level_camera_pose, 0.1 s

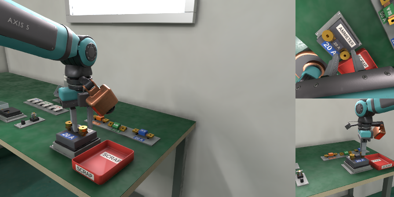R -189 273 551, 0 100 0, 84 0 54, 34. Camera 359, 1 31 95, 100 -4 0
R453568388500600500584500554034

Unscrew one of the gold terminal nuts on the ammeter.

R452568388500600500599500510034
